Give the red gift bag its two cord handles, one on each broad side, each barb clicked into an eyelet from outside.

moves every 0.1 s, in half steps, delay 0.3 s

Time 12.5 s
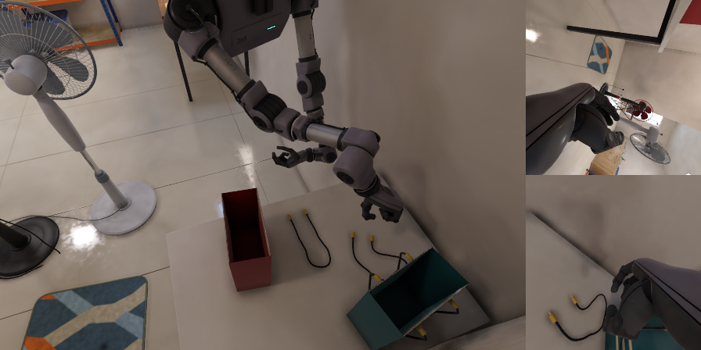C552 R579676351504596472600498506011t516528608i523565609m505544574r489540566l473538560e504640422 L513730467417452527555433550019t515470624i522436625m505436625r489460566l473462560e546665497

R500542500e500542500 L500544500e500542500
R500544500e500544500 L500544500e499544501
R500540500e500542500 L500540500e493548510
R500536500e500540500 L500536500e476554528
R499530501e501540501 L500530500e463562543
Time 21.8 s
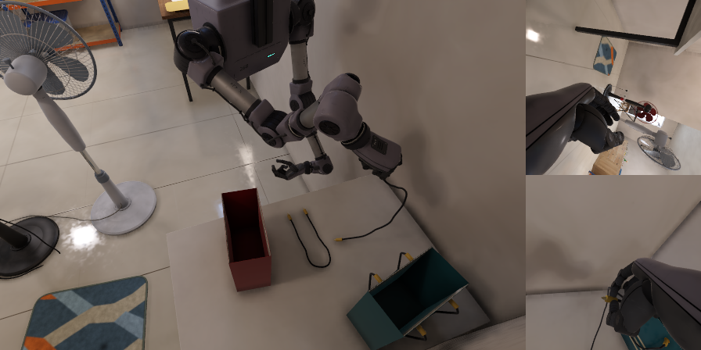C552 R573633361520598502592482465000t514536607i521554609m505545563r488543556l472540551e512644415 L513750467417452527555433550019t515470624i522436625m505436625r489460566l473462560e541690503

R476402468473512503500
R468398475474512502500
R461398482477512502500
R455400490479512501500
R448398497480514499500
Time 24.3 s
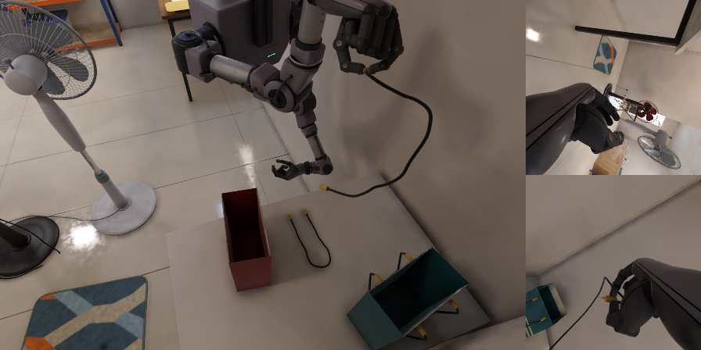C552 R537561349506583444576460448000t515536607i521554609m505545563r488543556l472540551e512606406 L513750467417452529556433548019t515470624i522436625m505436625r489460566l473462560e542690501

B495508430
Rt505511496 B495509427
B495509428
B495508433
B495507438
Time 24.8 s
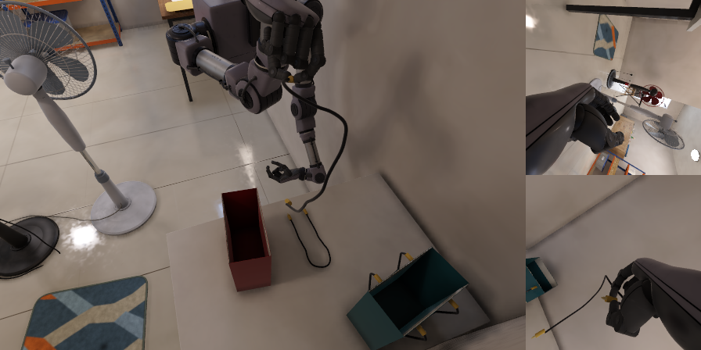C552 R498561344491583445560460431000t515536607i521554609m505545563r488543556l472540551e490606406 L505750465428451549567433532019t515470624i522436625m505436625r489460566l473462560e542690491

B496506448
B497505461
B498503474
B499501489
hold
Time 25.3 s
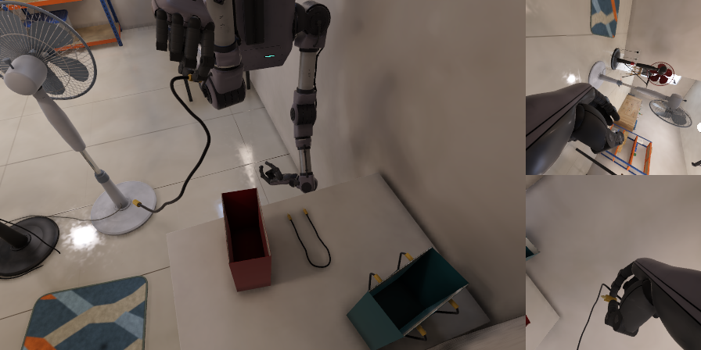C552 R466561349480583448544460420000t516536608i521554609m505545563r488543556l472540551e471606411 L498750465440451563572433517019t515470624i522436625m505436625r489460566l473462560e540690483

hold
hold
hold
hold
hold
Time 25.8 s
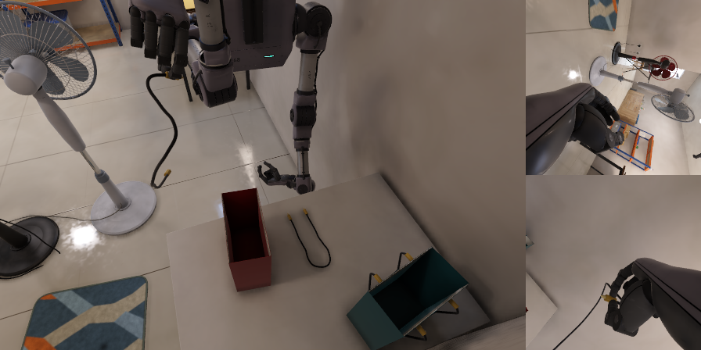C552 R463561350479583448542460419000t516536608i521554609m505545563r488543556l472540551e470606411 L498750465441452565572433516019t515470624i522436625m505436625r489460566l473462560e540690482

hold
hold
hold
hold
hold
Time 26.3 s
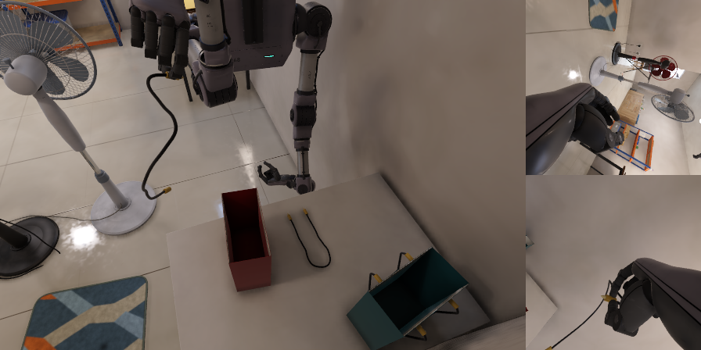C552 R463561350479583448542460419000t516536608i521554609m505545563r488543556l472540551e470606411 L498750465441452565572433516019t515470624i522436625m505436625r489460566l473462560e540690482

hold
hold
hold
hold
hold
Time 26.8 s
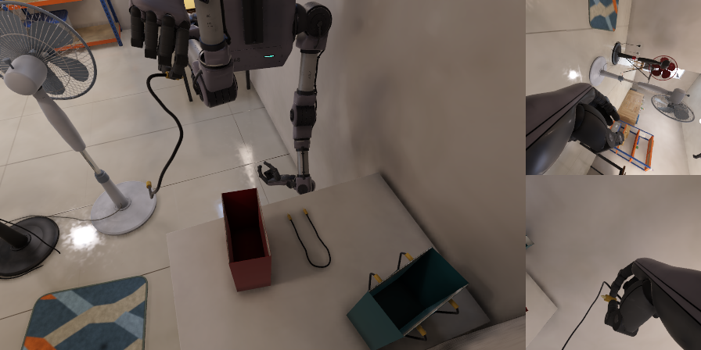C552 R463561350479583448542460419000t516536608i521554609m505545563r488543556l472540551e470606411 L498750465441452565572433516019t515470624i522436625m505436625r489460566l473462560e540690482

hold
hold
Rt502511495i499487490
hold
hold
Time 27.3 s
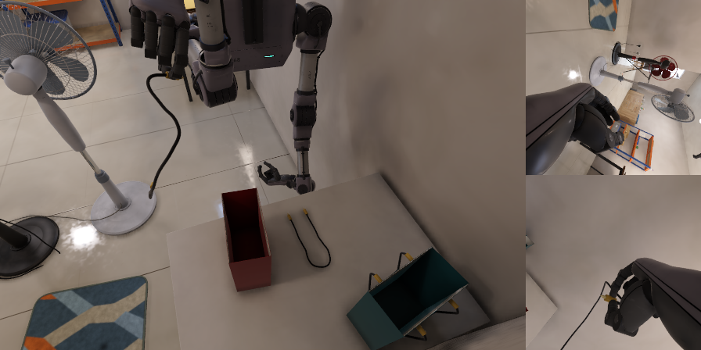C552 R463561350479583448542460419000t516536608i521554610m505545563r488543556l472540551e470606411 L498750465441452565572433516019t515470624i522436625m505436625r489460566l473462560e540690482

hold
hold
hold
hold
hold
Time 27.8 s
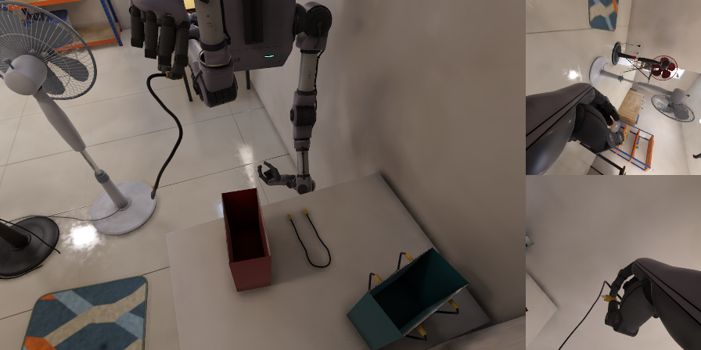C552 R463561350479583448542460419000t516536608i521554609m505545563r488543556l472540551e470606411 L498750465441452565572433516019t515470624i522436625m505436625r489460566l473462560e540690482

hold
hold
hold
hold
R502512493502504496500 L500496494491496503500
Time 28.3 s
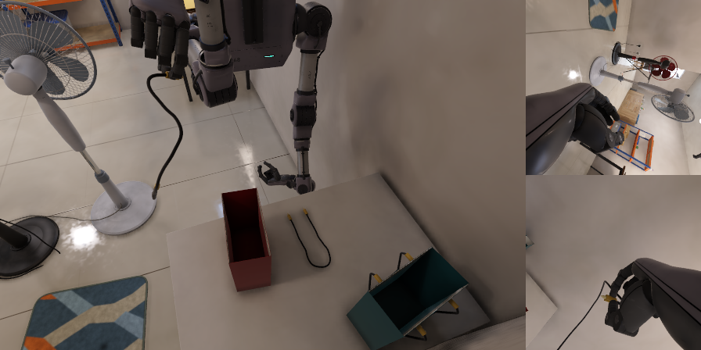C552 R463561350479583448542460419000t516536608i521554609m505545563r488543556l472540551e470606411 L498750465441452565572433516019t515470624i522436625m505436625r489460566l473462560e540690482

R500526486506506492500 L499490487481492504500
R501538480506508489500 L500484486476490506500
R501544477507512487500 L501476483470488509500
R502550476509514486500 L503468480466488507500
R501554475509514486500 L505460479466488507500
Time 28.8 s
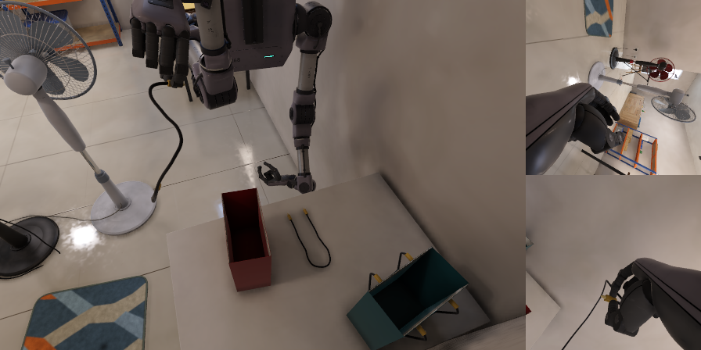C552 R464566347481585451537460416000t516536608i521554609m505545563r488543556l472540551e469609411 L497748463439458567573437527019t515470624i522436625m505436625r489460566l473462560e539692489

R501560472508514485500 L505454479464488509500
R501562472508514485500 L505448476463490507500
R502562473507514487500 L508442473464490506500
R501560475507516487500 L511440471464490506500
R504558477506516486500 L511436468463492505500
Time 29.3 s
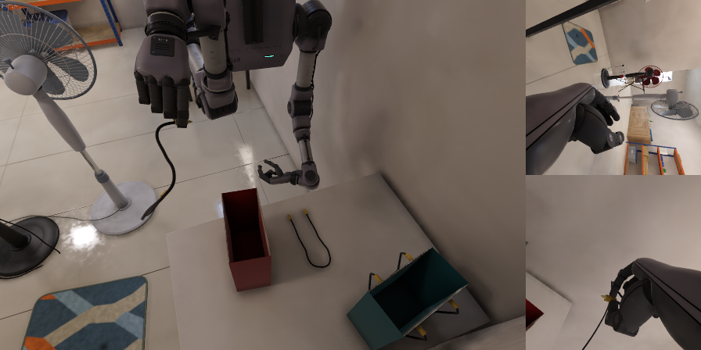C552 R464581340488591461520464409000t516536608i521554609m505545563r488543556l472540551e469618412 L498738457434478572573456553019t515470624i522436625m505436625r489460566l473462560e538694502

R503556480506516486500 L510432466463494505500
R503554480508516485500 L510428464463494505500
R501556480508516485500 L511426459462494503500
R498560480509514486500 L511428454463494502500
R495566480509514489500 L512426448463494502500
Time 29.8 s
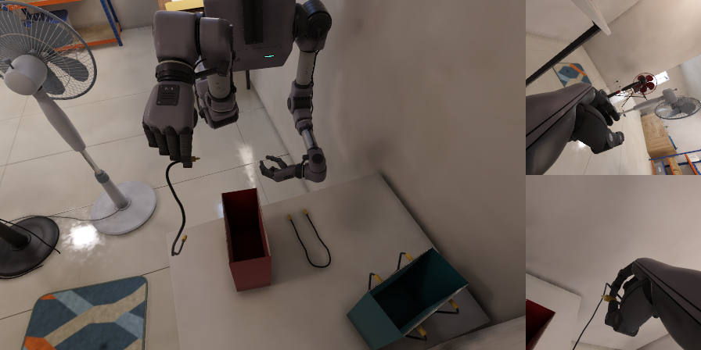C552 R465597334495595469501469405000t516536608i521554609m505545563r488543556l472540551e468627413 L501721449429501571569481569019t515470624i522436625m505436625r489460566l473462560e539694508

R491570478509512492500 L512426442462492500500
R489574480510508493500 L513426438462492500500
R488576481511506495500 L512430434463494499500
R485572481510506499500 L514434430466494496500
R484574483511504500500t502510496 L512436425468492498500
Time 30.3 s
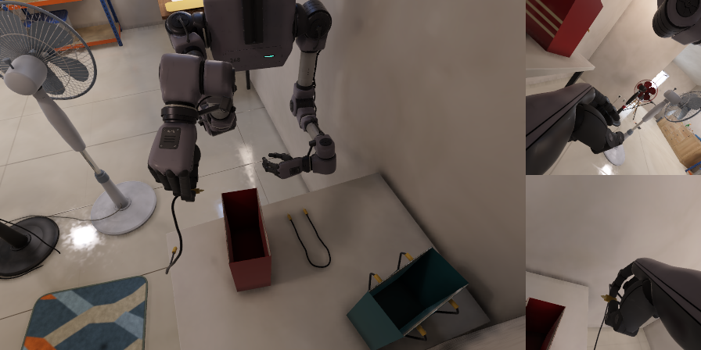C552 R464616329502597478487478403000t516536608i521554609m505545563r488543556l472540551e465636415 L504701434425526561565508576019t515470624i522436625m505436625r489460566l473462560e542694502

R483576485511502500500 L514438421468492498500
R481576485510502502500 L513440417469492496500
R481572485510502502500 L511444415470492495500
R481570488508502500500 L511444415470492495500
R479566489508502500500 L511444415470490495500
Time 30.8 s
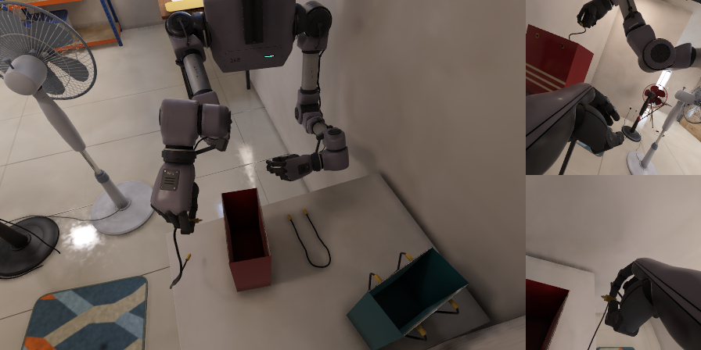C552 R459637325501599488484488402000t516536608i521554609m505545563r488543556l472540551e460644416 L508685412423545545561530574019t515470624i522436625m505436625r489460566l473462560e546691485

R480560491507502502500 L510446414472492493500
R482554492507500502500 L510448411472492493500
R485548492506500500500 L508448410471492492500
R486542494503500500500 L506452412472494491500
R486540497503500500500 L503452412472496488500
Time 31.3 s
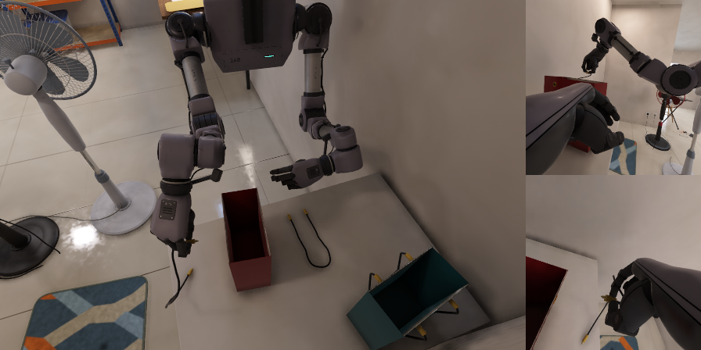C552 R454654323500600496483496402000t516536608i521554609m505545563r488543556l472540551e455649417 L510670388423559526558546567019t515470624i522436625m505436625r489460566l473462560e548682465

R489532497504500502500 L499454411471496486500
R490526495 L496456414469496485500
R492520497503500500500 L493460419471498484500
R496512501 L488462423472500479500
L485466426472502476500
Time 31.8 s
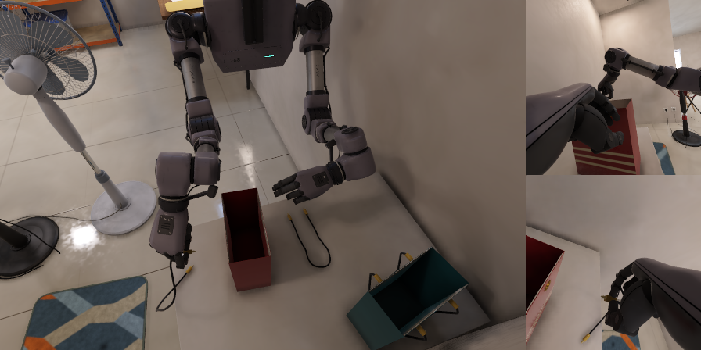C552 R450664321500600499483499402000t516536608i521554609m505545563r488543556l472540551e453652418 L511658363430571505561556556019t515470624i522436625m505436625r489460566l473462560e547667446

R500500500 L481472433471506475500
L478478441471508472500
L475484450473510471500
L476490457475512471500
L477494470480512472500
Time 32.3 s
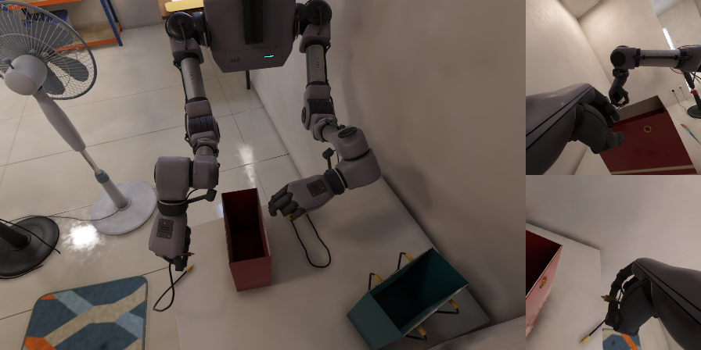C552 R450665322500600500483500402000t516536608i521554609m505545563r488543556l472540551e452652418 L507650343446583488575554537019t515470624i522436625m505436625r489460566l473462560e542646432

L479498478482512475500
L481504485485512478500
L486506491489510483500
L489508494491508487500
L493512496493506490500
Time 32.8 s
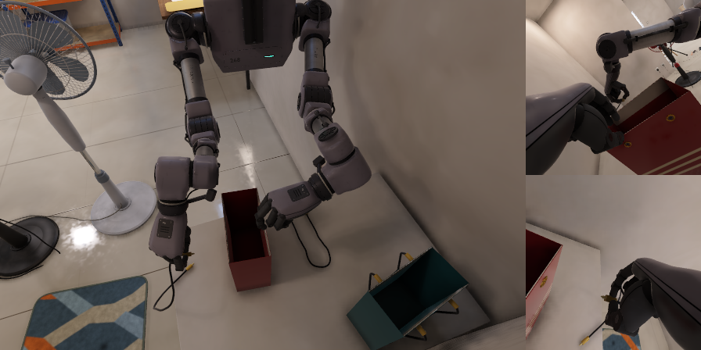C552 R450665322500600500483500402000t516536608i521554609m505545563r488543556l472540551e452652418 L502649334466591476591538517019t515470624i522436625m505436625r489460566l473462560e537630426

L496508498497504494500
hold
L500500500
hold
hold
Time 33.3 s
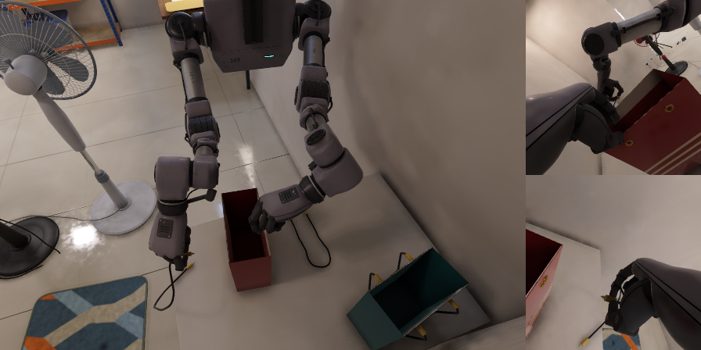C552 R450665322500600500483500402000t516536608i521554609m505545563r488543556l472540551e452652418 L500651334471592474593533512019t515470624i522436625m505436625r489460566l473462560e535626425

hold
hold
R501500499
hold
hold
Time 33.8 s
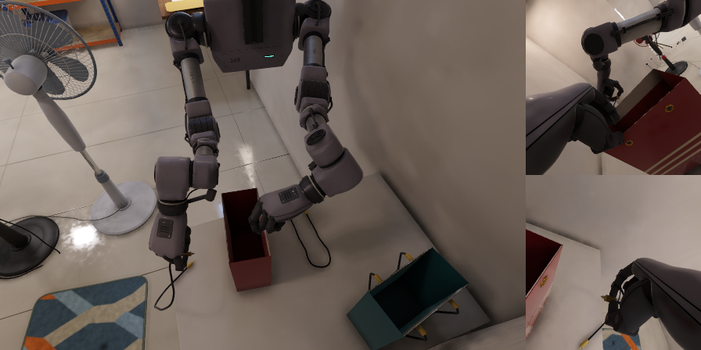C552 R450665322500600500483500402000t516536608i521554609m505545563r488543556l472540551e452652418 L500651334470592474593533512019t515470624i522436625m505436625r489460566l473462560e535626425

Rt501510496i499486489
hold
hold
hold
hold
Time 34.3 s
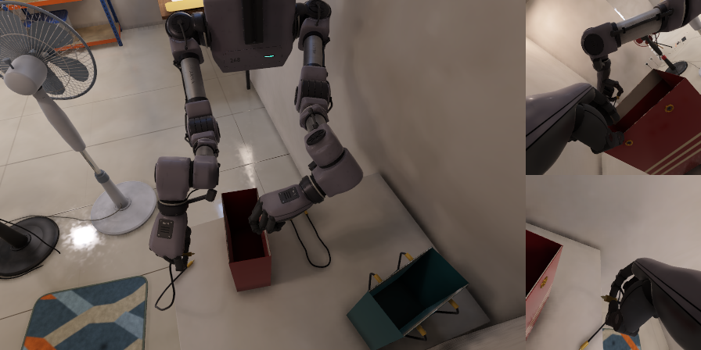C552 R450665321500600500483500402000t515536608i521554609m505545563r488543556l472540551e452652418 L500651334470592474593533512019t515470624i522436625m505436625r489460566l473462560e535626425

hold
R518500502499496499500 L501510499
R538500505500492497500 L500522497
R548502507500492497500 L500526497
R549500506500494497500 L501528499
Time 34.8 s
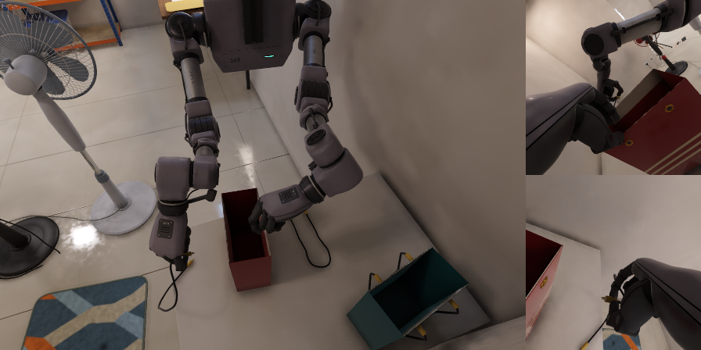C552 R451665322500600500484500401000t514536608i521554609m505545563r488543556l472540551e453652418 L500652333470592474593534512019t515470624i522436625m505436625r489460566l473462560e535626425

R542500507500496497500 L501524499
R534500507 L500520500
R523500504 L500510500
R511500500 L500506500
R504500499
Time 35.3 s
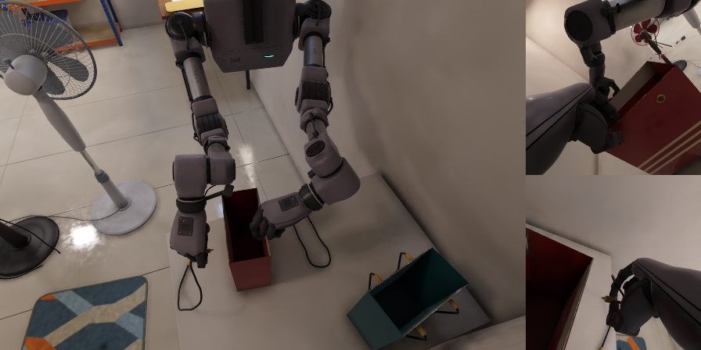C552 R463665323503600500489500401000t514536608i521554609m505545563r488543556l472540551e459652420 L500659333470592474593534512019t515470624i522436625m505436625r489460566l473462560e536627425

Rt504510497
hold
hold
hold
hold
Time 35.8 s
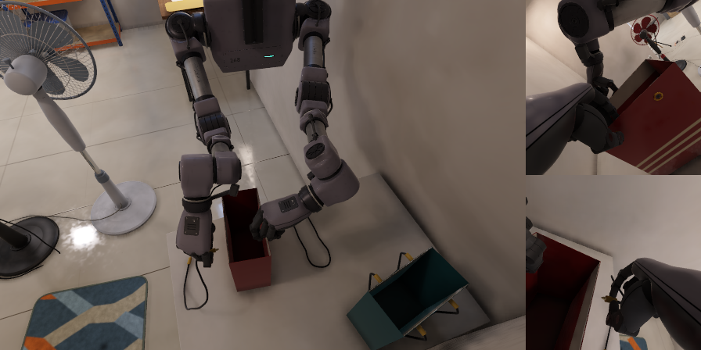C552 R465665323503600500489500401000t515536608i521554609m505545563r488543556l472540551e460652420 L500659333470592474593533512019t515470624i522436625m505436625r489460566l473462560e536627425

R511498503500498500500 Lt500499500i500502500m500501500
R521498505501498499500 Lt500496500i500505500m500505500
R521500505 L500502500
R516500502 Lt500496500i499505500m500505500
R511500500 Lt500496500i499505500m500505500
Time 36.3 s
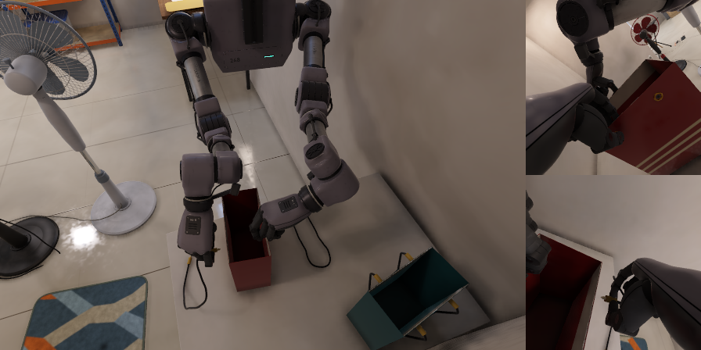C552 R467665324503600500490501401000t515536608i521554609m505545563r488543556l472540551e462651421 L500659333470592474593533512016t515469624i522438625m505438625r489460566l473462560e536627425

R508500500 Lt500496500i499506500m500505500
R507500502 Lt500496500i499506500m500505500
R504500502 Lt500496500i500505500m500505500
R504500502 L500502500t500495498i500504498m500503498
R504500502 Lt502481492i499510495m500508495r500500498l500500498
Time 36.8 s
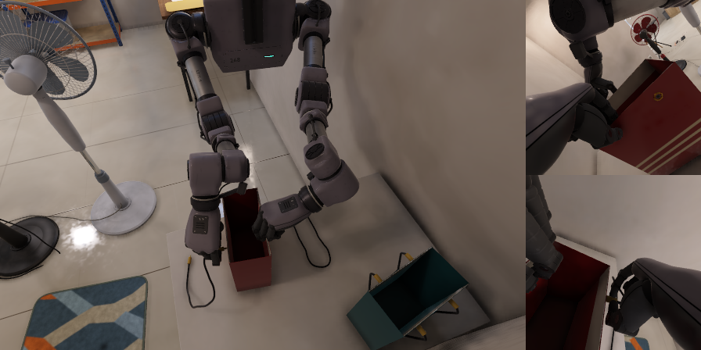C552 R470665324503600501490501401000t515536608i521554609m505545563r488543556l472540551e463651421 L500660333470592474593533512002t515463624i521446626m505446625r489460566l473462560e535627425

R504500502 Lt504469484i499515492m500513491r500500497
R504500502 Lt505466482i499516492m500514491r500500497l500500497
Li499516492m500514492r500500497
L497500500t505468483r500500497l500500498
Lr500500497l500500498
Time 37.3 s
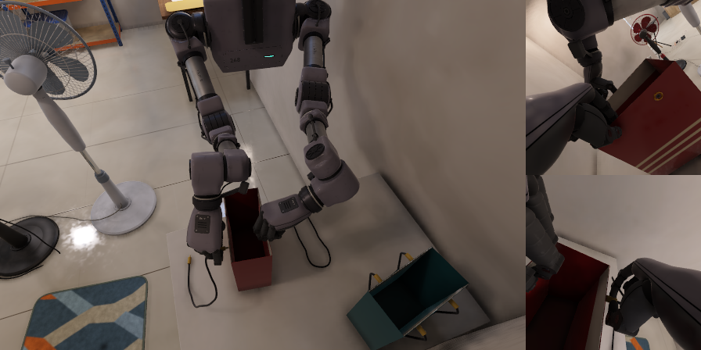C552 R471665325503600501489501401000t515536608i521554610m505545563r488543556l472540551e464651421 L501660333471592474593533512000t515461623i521449625m505448624r489460563l473462557e536627425

Lr500500497l500500498
Rt503512495i499484487
R503500500t504516492i499481483 Lr500499498l500499498
R506500500t504517492
Rt504518492i498480483
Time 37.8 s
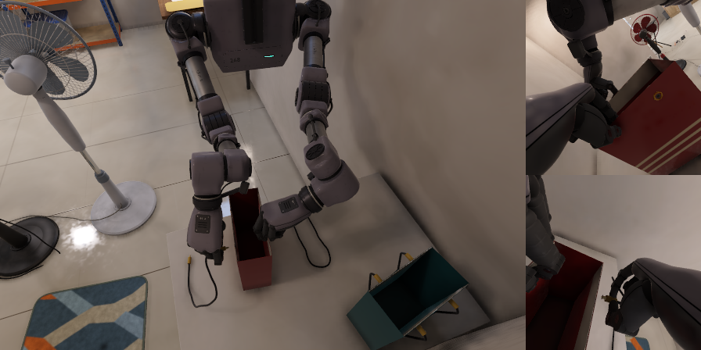C552 R471665325503600501489501401000t515536608i521554609m505545563r488543556l472540551e464651421 L501660333471592474593533512000t515460623i521449625m505448624r489460559l473462554e536627425

R506500500i499480482 Lr500499499l500499498
R504500502
R504500502
Lr500499499l500499499
hold
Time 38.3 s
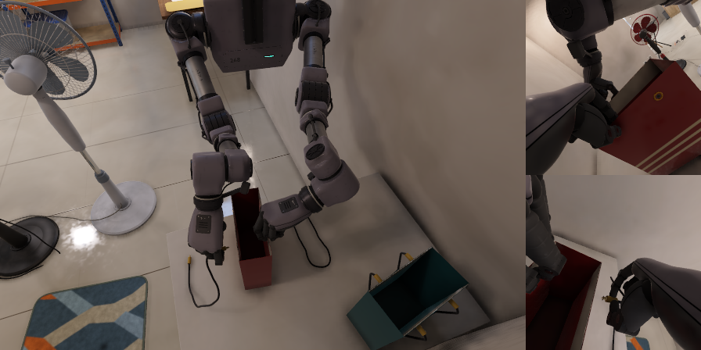C552 R472665325503600501489501401000t514537608i521554609m505545563r488543556l472540551e464651421 L501660333471592474594533512000t515460623i521449625m505448624r488458557l472461551e536627425

hold
R506500503500506500500
R507500504500512500500
R510500505500514500500
R510500505500512500500
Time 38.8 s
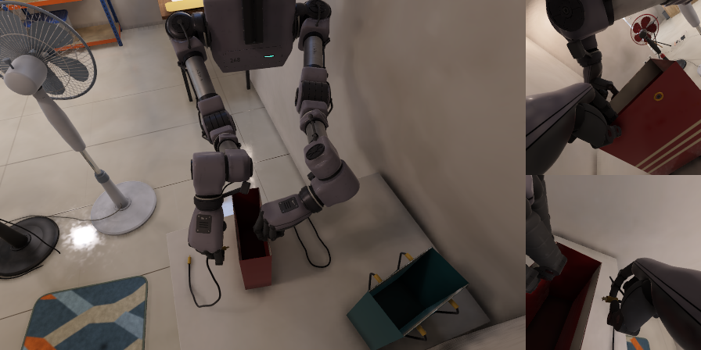C552 R472665325503600501488501401000t513538608i521554609m505545563r488543556l472540551e465651421 L501660333471592474594533512000t515461623i521449624m505448624r488457556l472460550e536627425

R513500505500508500500
R511500503500506500500t508516492
R511500503500504500500
R513500505500504500500
R513500505501504499500 Lt507467483
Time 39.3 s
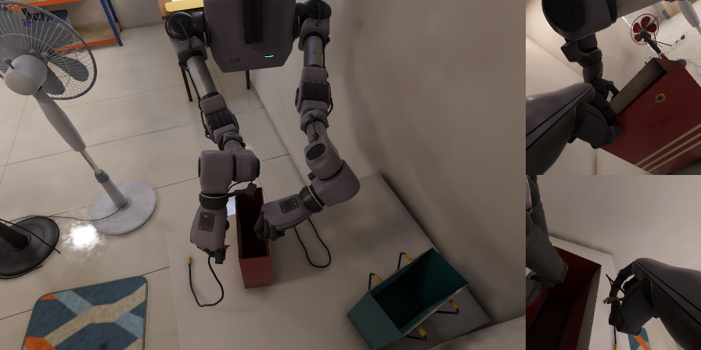C552 R473665326503600500478501403000t511539607i521553609m505545563r488543556l472540551e467650422 L501660333471592474594533512000t514461623i521450624m505448624r488457556l472460550e536627425

R514500503
R513500502500502500500
Rt511516493i499479482
R511500503
hold
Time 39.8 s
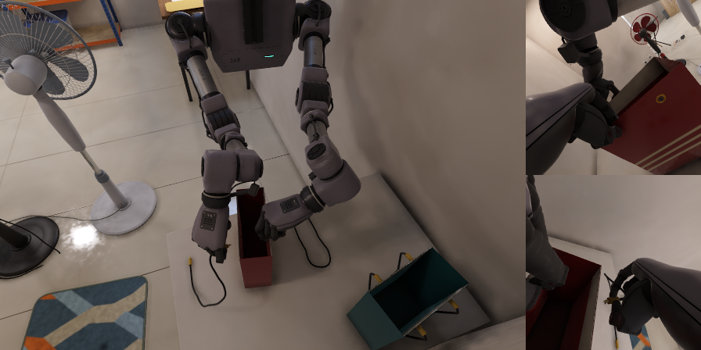C552 R474665326503600500474501403000t511539607i521553609m505545563r488543556l472540551e468650422 L502660333471592474594533512000t515462624i521451624m505449624r488457556l472460550e536627425

hold
R513500505501502499500
R514500503501506499500
R514500503500510500500 Lt507466482i499513494m500512493
R513502505500510500500
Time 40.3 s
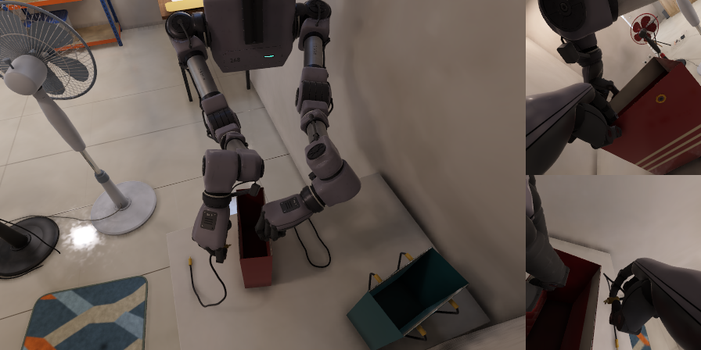C552 R474665326503600500473501404000t511539608i521554610m505545563r488543556l472540551e468650422 L502660333471592474594533512000t514462624i521451624m505449624r488457556l472460550e536627425

hold
Rt512515492i499479481
hold
hold
R513500505500506497500
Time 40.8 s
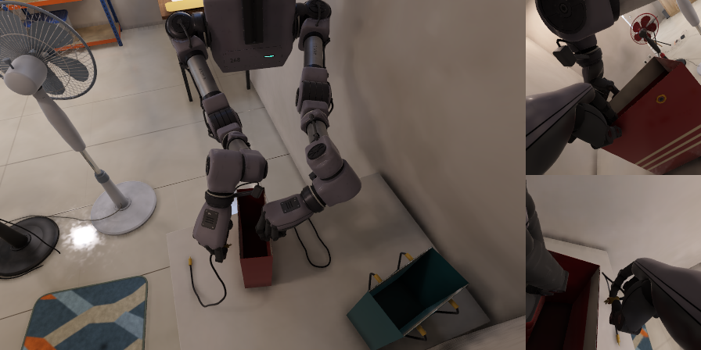C552 R474665326503600500467501406000t511539608i521554610m505545563r488543556l472540551e469649423 L502660333471592474594533513000t515462624i521451624m505449624r488457556l472460550e536627425

R513500507500512497500
R513500507500514500500
R511500506501514501500
R511500506500514500500
R510500507500512500500
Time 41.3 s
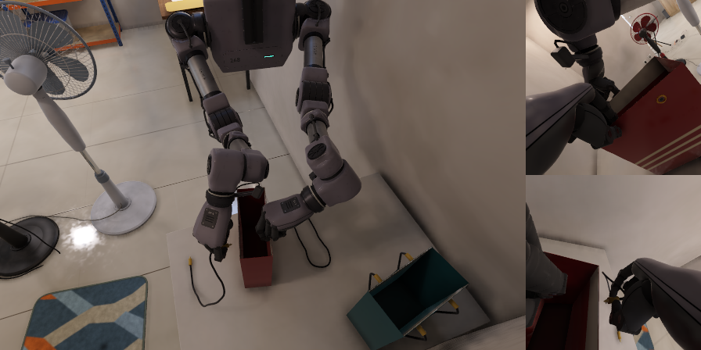C552 R474665327504600500459502409000t511539608i521554610m505545563r488543556l472540551e470649423 L502660333471592474594533513000t515462624i521451624m505449624r488457556l472460550e536627425

R508500506500508500500
R508500503
hold
hold
R501500501t511516491i499478480
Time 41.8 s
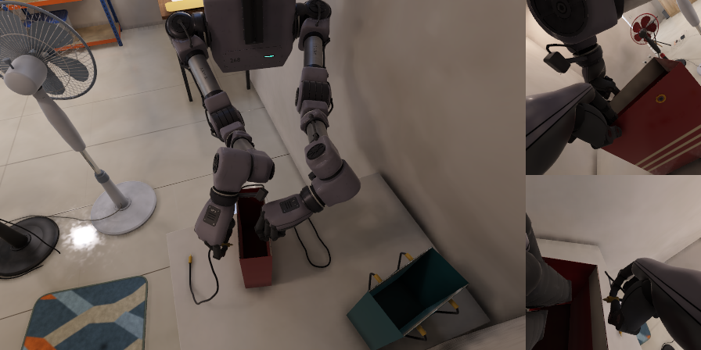C552 R474665328504600500452502413000t512539608i521554610m505545563r488543556l472540551e471648423 L501660333471592474594533512000t515462623i521451624m505449624r488457556l472460550e536627425

R494500500
R490500498
R489500497 Lt507466481
R489500497
R490498498
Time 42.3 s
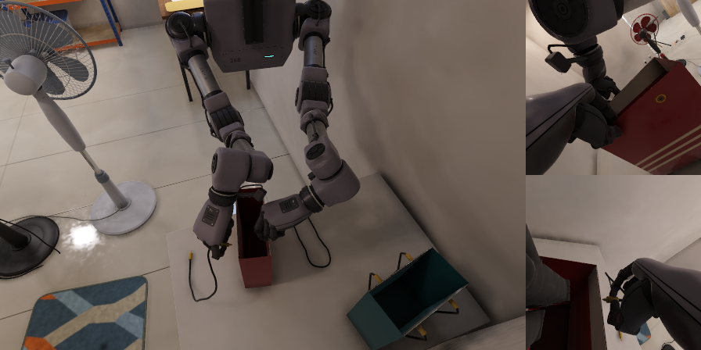C552 R473665328504600500452502412000t514538608i521554610m505545563r488543556l472540551e470649423 L501660333471592474594533512000t515461623i521450625m505448624r488457556l472460550e536627425

Lt507468482i499516492m500514492
hold
hold
hold
hold
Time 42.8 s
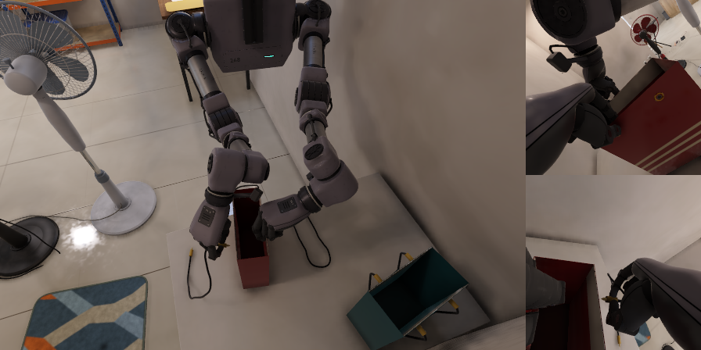C552 R472665328504600500452502412000t515537608i521553610m505545563r488543556l472540551e469649423 L500660333470592474593534512000t515459623i521449625m505447624r488457556l472460550e535627425

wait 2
Rt507514493i499483486 Lt505475488i499513494m500511494
Rt503505498i500494496 Lt502491497i500504498m500504498
Rt500499500i500501500 Lt500501500i500499500m500499500
R497500500
Lt500501500
Rt500499500i500500499 Li500500499m500500499
Rt500497500i500503500 Lt500502500i500498500m500498500
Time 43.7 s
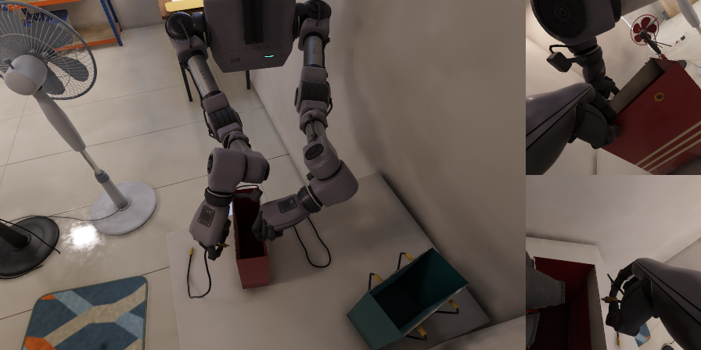C552 R471665328504600500452502412000t514535609i522555610m505545563r488543556l472540551e469649423 L500660333470592474593533512000t515461623i521447625m505445625r488457556l472460550e535627425

Rt501492501i501509499m500499503r500499503l500499502 Lt500507500i501491500m500493500r500501503l500501503
Rt501491500i501511500m500499506r500497506l500498505 Lt500509501i501489500m500491500r500502506l501502505
Rt501495501i501506500m500500506r500497507l501498505 Lt500506501i501492500m500494500r500503507l501502506
Rt500498499m500500506r500499506l500499505 Lr500501505l500501505
Rt500500499i500499500m500500505r500500504l500500504 Lr500500504l500501504
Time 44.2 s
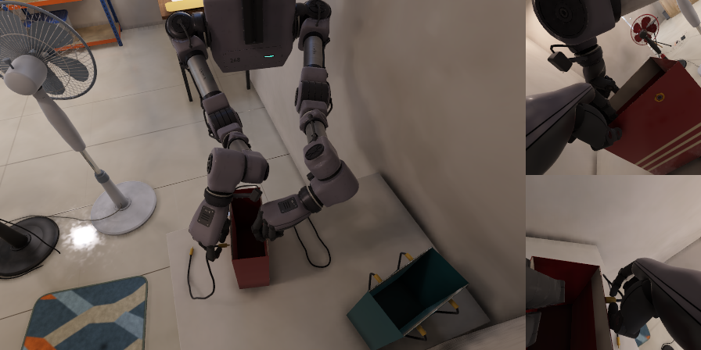C552 R471665328504600500452502412008t515530609i522561609m505544565r488542557l472539552e469649423 L500660333471592474593533512011t515466623i521441625m505440625r488458558l472460552e535627425

R500496500m500499504 L500494500
R500472500 L503468500
R499444499501498501500r500500501 L510446502501500501500r500500501
R494432497503488500500m500500501 L539466504508500509500
R487436498504478499500t500501500 L566498512514500515500
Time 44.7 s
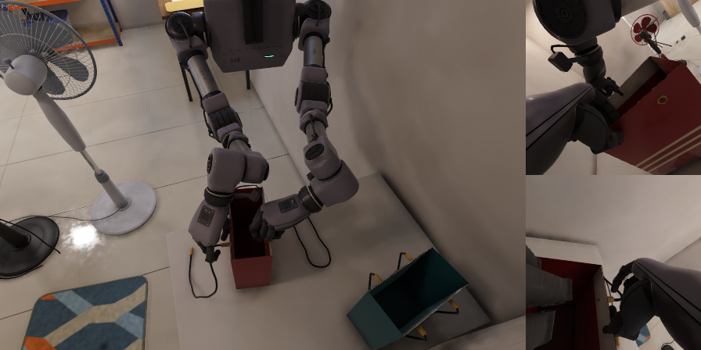C552 R471664328504600500452502412012t515527608i522565610m505543573r489540565l473538559e469648422 L500659333470592474593533512020t515470624i522436625m505436625r489460565l473463559e535627425

R486460500504470499500 L559496524514506512500
R483484499503468500500t500502500 L524474532511512503500
R480494499503468500500 L484454521506510495500
R482496498503470497500 L456446509502504490500
R482498498503476497500 L446454501502498493500
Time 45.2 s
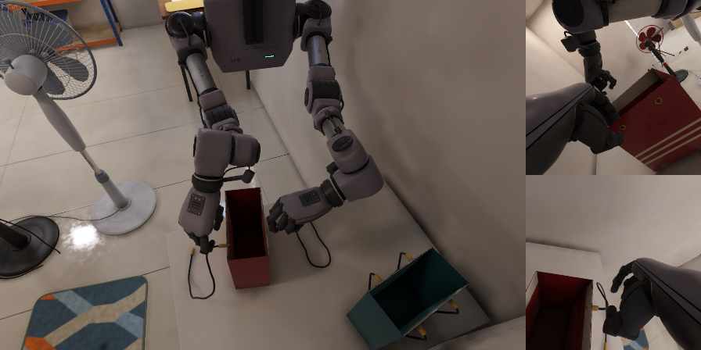C552 R469650327504600503469504405012t515527608i522565610m505543574r489540566l473538559e465643418 L511651337463591483591539513020t515470624i522436625m505436625r489460566l473463559e544625424

R482500498501482499500 L453470497502494496500
R489500500501490499500 L472484496
L490494498499498499500
L500500500
hold
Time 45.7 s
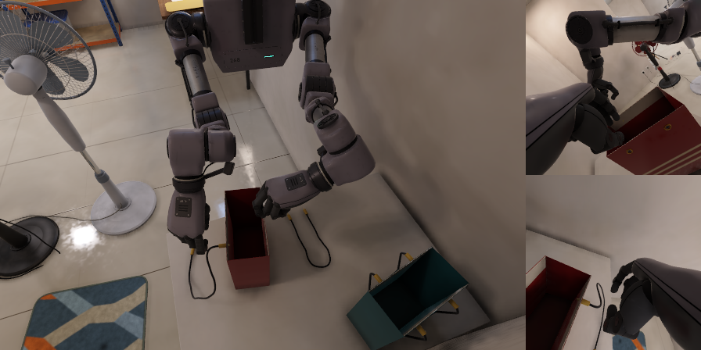C552 R463649327504600506492507401010t515528608i522565610m505543574r489540566l473538559e459643416 L500640339468594485593534513020t515470624i522436625m505436625r489460566l473463559e536621424

hold
B499500500
B491499501
B477497501
B466495501
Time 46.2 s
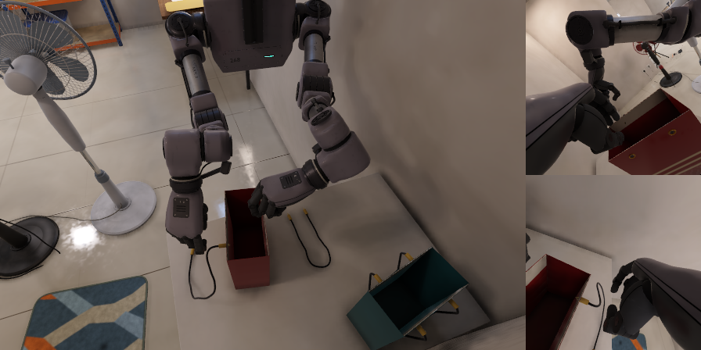C552 R463649327504600507491507401010t515528608i522565610m505543574r489540566l473538559e459643416 L500640339469594484593533513020t515470624i522436625m505436625r489460566l473463559e536622424

B467495501
B479497500
hold
hold
hold
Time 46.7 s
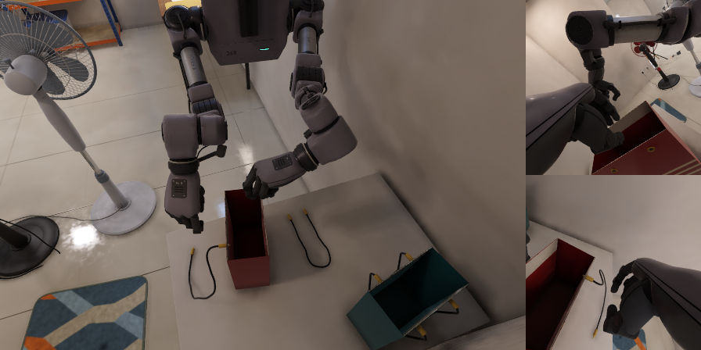C552 R459650342504600507492507401010t515528608i522565610m505543574r489540566l473538559e455643429 L496641353469594484593534514020t515470624i522436625m505436625r489460566l473463559e532622438

hold
hold
hold
hold
R494514503500490500500
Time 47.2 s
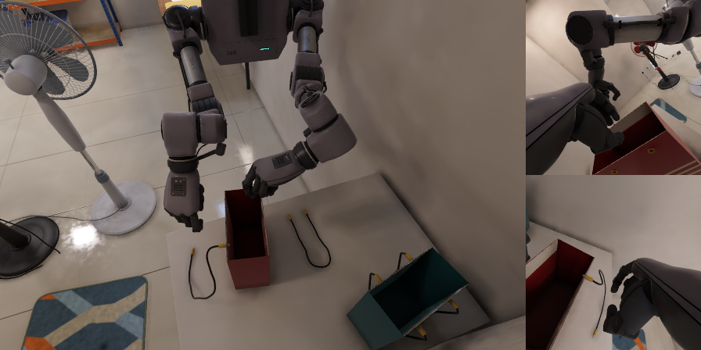C552 R460650340504600507492507401010t515528608i522565610m505543574r489540566l473538559e455643429 L497641352469594484593533514020t515470624i522436625m505436625r489460566l473463559e532622437

R488530508499478499500
R484540509499470499500
R483542511497464500500
R480544514496460501500
R480546516496460501500
